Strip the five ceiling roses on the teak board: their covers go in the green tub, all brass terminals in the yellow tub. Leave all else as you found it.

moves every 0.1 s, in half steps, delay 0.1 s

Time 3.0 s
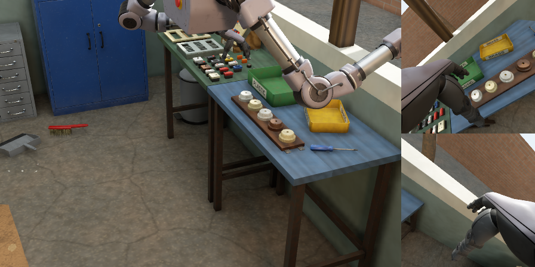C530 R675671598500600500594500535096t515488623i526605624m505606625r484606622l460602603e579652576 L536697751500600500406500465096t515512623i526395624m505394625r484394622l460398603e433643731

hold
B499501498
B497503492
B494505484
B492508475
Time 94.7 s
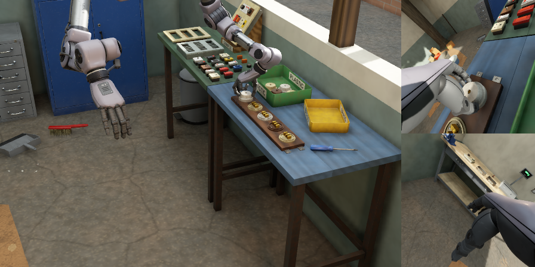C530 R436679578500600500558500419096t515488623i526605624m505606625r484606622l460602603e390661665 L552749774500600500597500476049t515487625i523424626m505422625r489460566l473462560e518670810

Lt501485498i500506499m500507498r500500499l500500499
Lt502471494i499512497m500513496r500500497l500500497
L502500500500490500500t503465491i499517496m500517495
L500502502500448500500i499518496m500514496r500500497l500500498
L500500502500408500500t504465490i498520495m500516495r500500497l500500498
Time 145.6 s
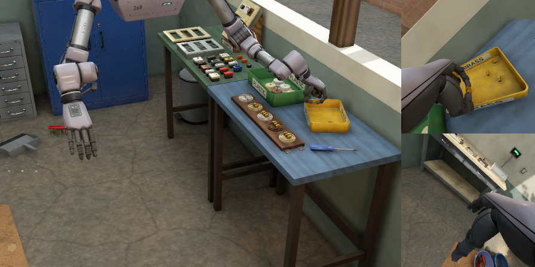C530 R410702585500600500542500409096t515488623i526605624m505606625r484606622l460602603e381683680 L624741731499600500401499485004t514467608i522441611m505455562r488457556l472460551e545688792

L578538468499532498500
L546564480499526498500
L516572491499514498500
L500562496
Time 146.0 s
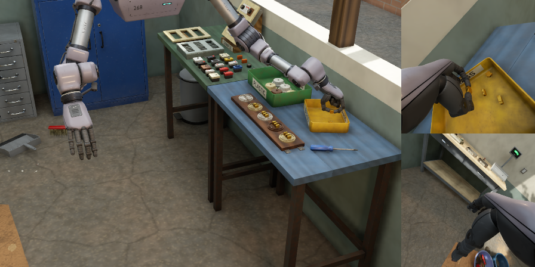C530 R410702585500600500542500409096t515488623i526605624m505606625r484606622l460602603e381683680 L639750725499600500400499505004t514467608i522441611m505455562r488457556l472460551e551685776

L495544498
L496528500
L497514499
hold
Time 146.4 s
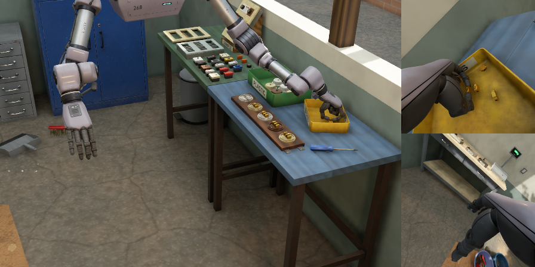C530 R410702585500600500542500409096t515488623i526605624m505606625r484606622l460602603e381683680 L639758724500600500400500506004t514467608i522441611m505455562r488457556l472460551e550686770

hold
hold
L500500500t503490495i499513491
Lt500499500i500501500
Lt500501500i500499500
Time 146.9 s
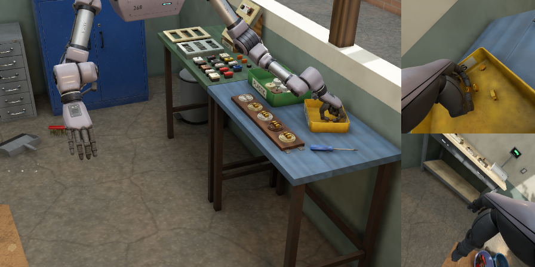C530 R410702585500600500542500409096t515488623i526605624m505606625r484606622l460602603e381683680 L639759724500600500400500506004t514467608i522441611m505455562r488457556l472460551e550686770

L501498502500498500500
L501486502t500501500i500499500
L500472500t500501500
L500454500t500505500i500495499m500500501r500500501
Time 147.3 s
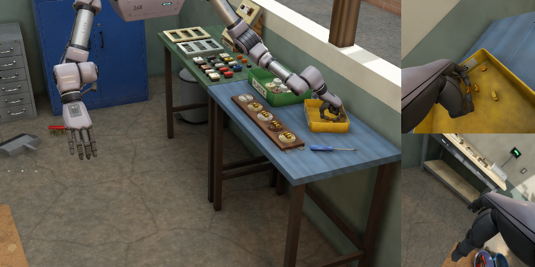C530 R410701585500600500542500409096t515488623i526605624m505606625r484606622l460602603e381683680 L639757724500600500400500505007t514469608i522439612m505455562r488457556l472460551e550686771

L496440502500496500500t501507500i501493499m500501505r500502505l500501504
L475436509500484500500t501504500i500496499m500502507r500503506l501503505
L447438519500472500500t501500500i500499499m500502508r500502507l501502506
L413462531501470502500m500500506r500501505l500501504
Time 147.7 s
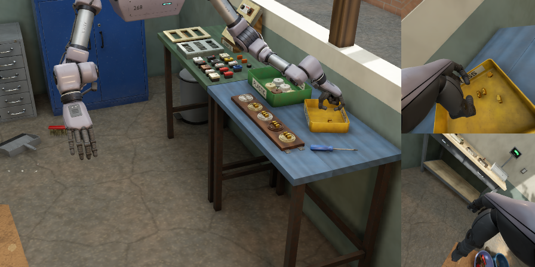C530 R410701585500600500542500409096t515488623i526605624m505606625r484606622l460602603e381683680 L636744726500600500400500497014t515474608i523434610m505456568r489460561l473462555e550686779

L390488542501476502500m500500504r500500504l500500503
L380500544501480502500l500500502
L378502545501482502500m500500501
L379502542501484502500m500500501
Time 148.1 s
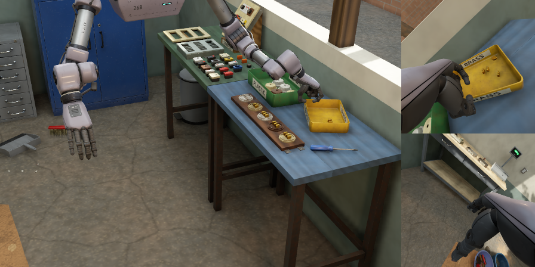C530 R410702585500600500542500409096t515488623i526605624m505606625r484606622l460602603e381683680 L612740734501600500402500479012t515473608i523434610m505457573r489460566l473462559e542689795

L379504542501488502500
L380504544501486502500
L381502543501484502500
L381502543501484502500
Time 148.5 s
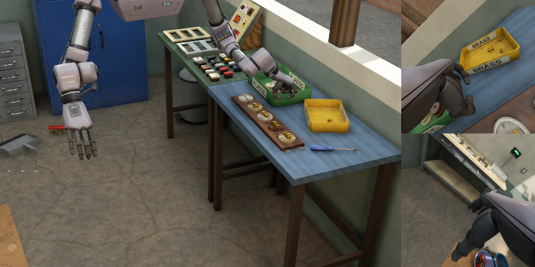C530 R410702585500600500542500409096t515488623i526605624m505606625r484606622l460602603e381683680 L583740745501600500405500468012t515473608i523434610m505457574r489460566l473462559e520694809

L385508542501486502500
L400524535501486502500
L422540527501482502500
L458550514500478500500
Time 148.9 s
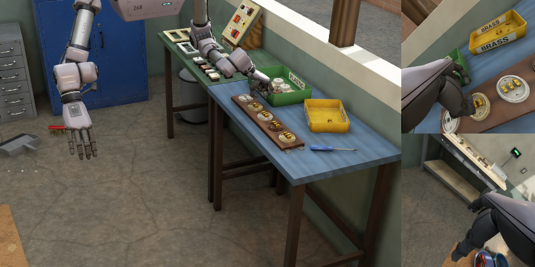C530 R410702585500600500542500409096t515488623i526605624m505606625r484606622l460602603e381683680 L564744752500600500409500459012t515473608i523434610m505457574r489460566l473462559e501696811

L486552504500476500500
L500542500500482500500
L502528499
L500514500
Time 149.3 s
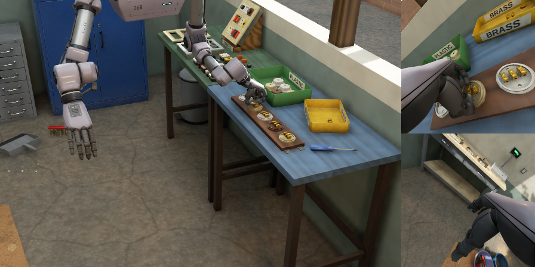C530 R410701585500600500542500409096t515488623i526605624m505606625r484606622l460602603e381683680 L561753753500600500416500446012t515473608i523434610m505457574r489460566l473462559e494697807

hold
hold
hold
L500504500t500499500i500502500
L500508500t500496500i499505500
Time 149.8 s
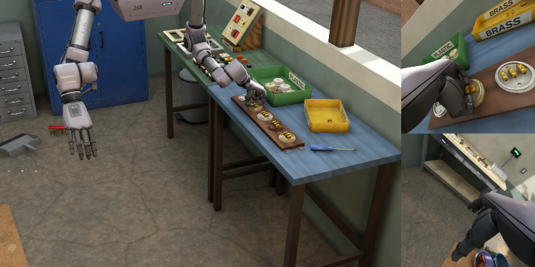C530 R410702585500600500542500409096t515488623i526605624m505606625r484606622l460602603e381683680 L560754753500600500416500446012t515473608i523434610m505457574r489460566l473462559e494697807

hold
L498504501t500496500i499505500
L498504501t500502500i499505500
hold
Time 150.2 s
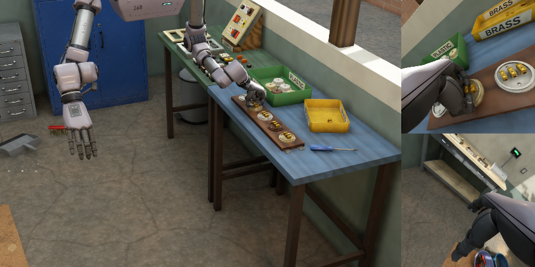C530 R410701585500600500542500409096t515488623i526605624m505606625r484606622l460602603e381683680 L561755752500600500416500446006t515470608i522440609m505457574r489460566l473462559e494697807

Lt501497499i500503498
Lt502487495i499510494m500500497r500500498l500500498
Lt503479490i499516489r500500497
Lt503479489i499518488m500500497r500500497l500500497
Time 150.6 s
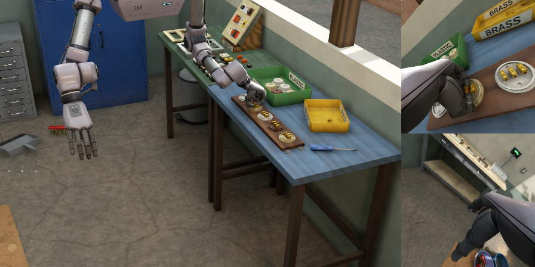C530 R410702585500600500542500409096t515488623i526605624m505606625r484606622l460602603e381683680 L561755753500600500416500446004t515469608i522442609m505457573r489460565l473462559e494697807

L498498501t504478489i499519487m500500497r500500497
L498492501m500500497r500500497l500500498
L498488501i499520487m500500497r500500497l500500498
L501482502501502502500m500500497r500499497l500500498
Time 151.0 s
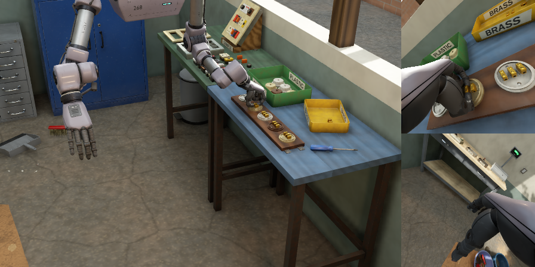C530 R410702585500600500542500409096t515488623i526605624m505606625r484606622l460602603e381683680 L560755752500600500416500446002t515467608i522442609m505457569r489460561l473462556e494697807

L501470502500508500500i499521485m500500497r500499497l500499498
L503464501498512501500
L510456498500516500500m500500497r500499498l500499498
L525450491500516500500
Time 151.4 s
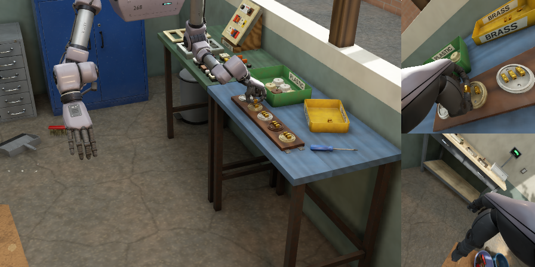C530 R410701585500600500542500409096t515488623i526605624m505606625r484606622l460602603e381683680 L560749753500600500413500450001t513466608i522442609m505457565r488459557l473462553e494696809

L556460482500516500500
L585478474500514500500m500498499r500499499l500499499
L606490469500514500500
L616496465500514500500
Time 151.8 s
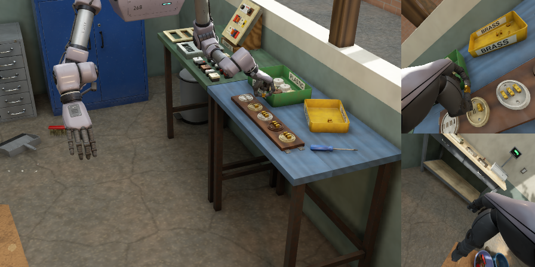C530 R410702585500600500542500409096t515488623i526605624m505606625r484606622l460602603e381683680 L571742749500600500408500461001t512466607i522442609m505456563r488458556l472461552e508696811

L616498465500514500500
L616500465500516500500
L616500465499516498500
L614500465499516498500
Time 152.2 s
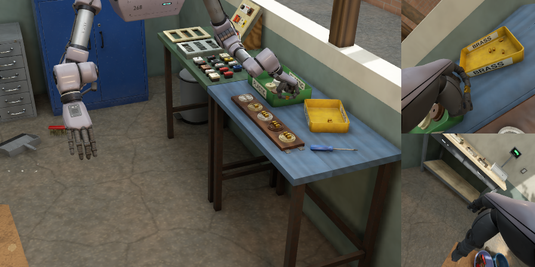C530 R410701585500600500542500409096t515488623i526605624m505606625r484606622l460602603e381683680 L597741742499600500404499471002t512466607i522442609m505455563r488457556l472460551e531691806

L614500465499516498500
L617502464499518498500
L616506465499524498500
L607514466499532498500
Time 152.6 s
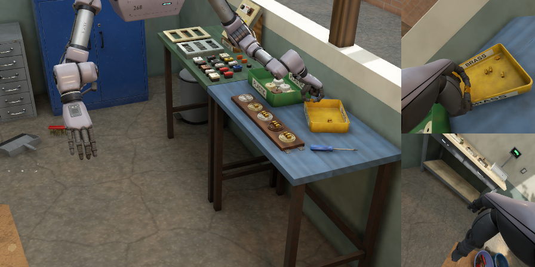C530 R410702585500600500542500409096t515488623i526605624m505606625r484606622l460602603e381683680 L622741734499600500401499483002t512466607i522442609m505455563r488457556l472460551e545687794

L575540476499532498500
L540562487499524498500
L513572494499514498500
L500560496499506498500
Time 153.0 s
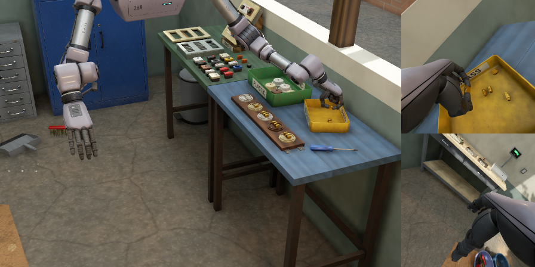C530 R410702585500600500542500409096t515488623i526605624m505606625r484606622l460602603e381683680 L639748729499600500400499504002t512466607i522442609m505455563r488457556l472460551e552685781

L495542498t508480489i498521484
L496526500
L498514501
hold
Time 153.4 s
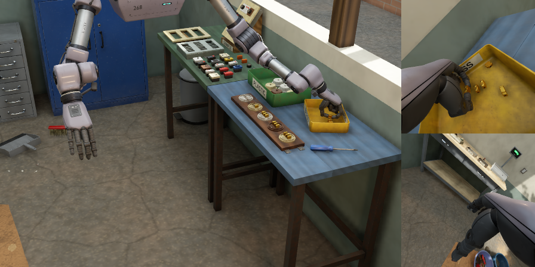C530 R410702585500600500542500409096t515488623i526605624m505606625r484606622l460602603e381683680 L639758729500600500400500506002t513466608i522443609m505455563r488457556l472460551e550686775

hold
hold
Lt506485492i499517489
Lt502495498i499506497
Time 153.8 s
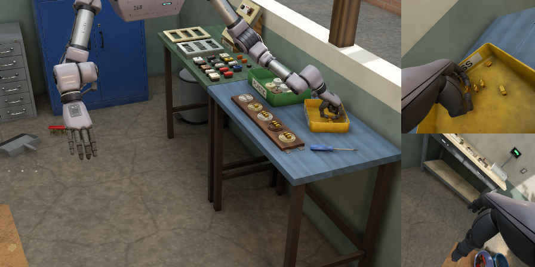C530 R410702585500600500542500409096t515488623i526605624m505606625r484606622l460602603e381683680 L639758729500600500400500506002t513466608i522443609m505455563r488457556l472460551e550686775

L500500500500498500500t499500500i500501500
Lt500500499i500499500
L500488500t500500499
L500472500i500499499
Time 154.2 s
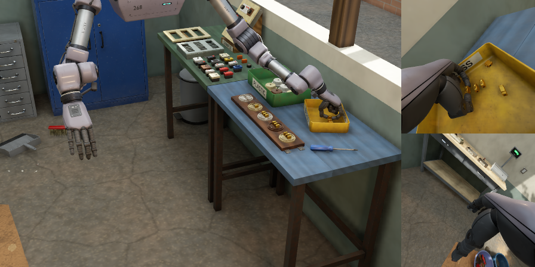C530 R410701585500600500542500409096t515488623i526605624m505606625r484606622l460602603e381683680 L639758729500600500400500505006t513469608i522441610m505455563r488457556l472460551e550686775

L501454502t500502500i500498499
L498442501500496500500t502506501i501493500m500501503r500501503l500501502
L476436506501482502500t503506501i501493500m500502507r500501505l500501504
L451438513501470502500t502503500i500496500m500502507r500501505l500501505
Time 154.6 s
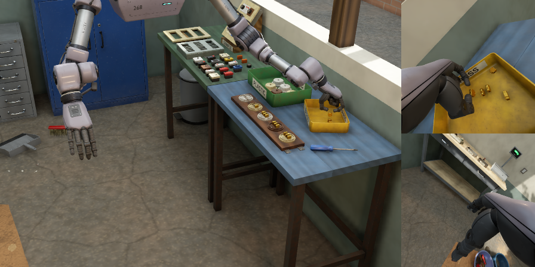C530 R410702585500600500542500409096t515488623i526605624m505606625r484606622l460602603e381683680 L639748729500600500400500502011t514472608i522436609m505455565r488458557l473461552e551685780

L417462521500470500500t501499500m500500507r500501506l500501505
L393486530500476500500i500501500m500500505r500501505l500501504
L379500533501480502500r500501504
L375502533501482502500
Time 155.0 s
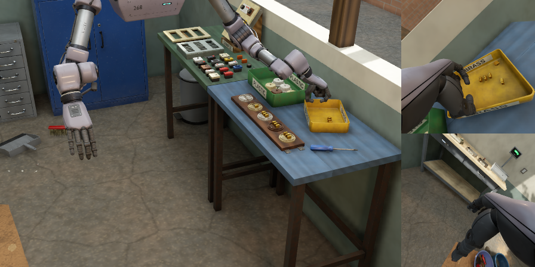C530 R410702585500600500542500409096t515488623i526605624m505606625r484606622l460602603e381683680 L620740734501600500402500482012t515473608i523434609m505457573r489459564l473462558e546687793

L378502531501486502500l500500501
L377502532501488502500
L377502532501486502500
L380502531501484502500
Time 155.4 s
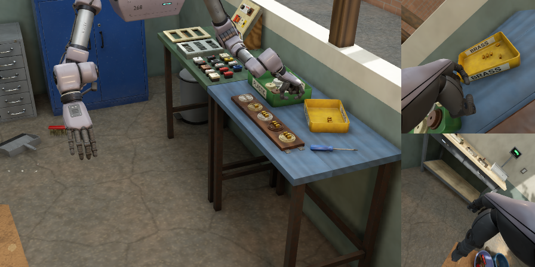C530 R410702585500600500542500409096t515488623i526605624m505606625r484606622l460602603e381683680 L591740742501600500404501471012t516472608i523434609m505457574r489460566l473462560e526693806

L378504531501484502500
L385510531501486502500
L404524525501482502500
L426540520501476502500
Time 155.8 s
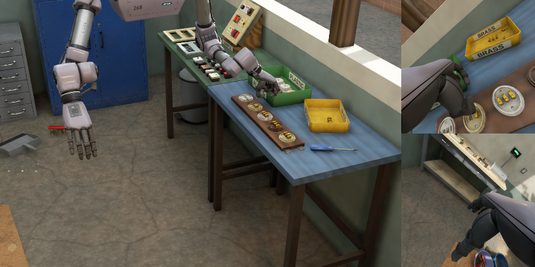C530 R410702585500600500542500409096t515488623i526605624m505606625r484606622l460602603e381683680 L569742747500600500408500461012t516472608i523434609m505457574r489460566l473462560e507696808

L460550509501476502500
L486552504500480500500
L500538500500488500500
L502524499
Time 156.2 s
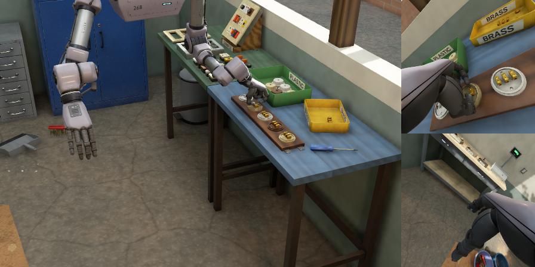C530 R410701585500600500542500409096t515488623i526605624m505606625r484606622l460602603e381683680 L562752749500600500415500447012t516472608i523434609m505457574r489460566l473462560e495698804

L500512500
L500504500
hold
hold
L500504500t500497500i500503500
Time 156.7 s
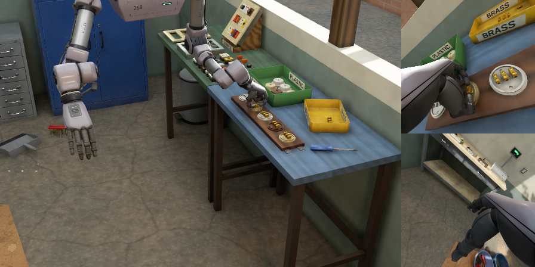C530 R410702585500600500542500409096t515488623i526605624m505606625r484606622l460602603e381683680 L562754749500600500416500446012t516472608i523434609m505457574r489460566l473462560e495698803

L500508500t500496500i500505500
L500508500t500496500
Lt500499500i500504500
Lt500502500i499504500
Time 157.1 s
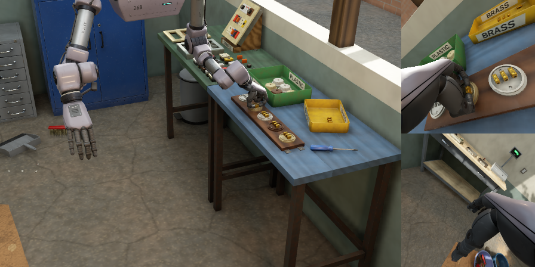C530 R410701585500600500542500409096t515488623i526605624m505606625r484606622l460602603e381683680 L562754749500600500416500446006t515470608i522440609m505457574r489460566l473462560e495698803

Li500504501
Lt501500501i500499501
Lt502490497i500505497m500500499r500500499l500500499
Lt503482493i499512492m500500497r500500497l500500497
